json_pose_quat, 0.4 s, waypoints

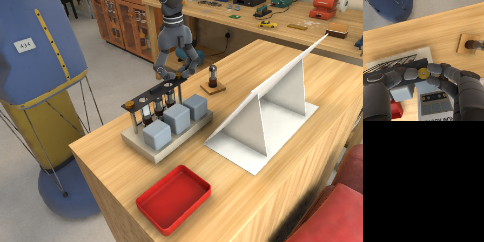R 742 145 152, 0 0 -100, 45 90 0, 17, tips 0 -23 158, 15 17 160, -15 17 160. Camera 1226 -464 593, -48 60 -63, 81 58 -7
{"arm": {"position": [0.742, 0.145, 0.152], "rotation": [0.001, 0.229, 0.974, -0.002], "gripper": 0.017, "thumb": [0.000, -0.023, 0.158], "index": [0.015, 0.017, 0.160], "middle": [-0.015, 0.017, 0.160]}}

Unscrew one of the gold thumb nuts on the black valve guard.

{"arm": {"rotation": [0.001, -0.173, 0.985, -0.001], "gripper": 0.001, "thumb": [0.000, -0.014, 0.155], "index": [0.015, 0.010, 0.157], "middle": [-0.015, 0.010, 0.157]}}
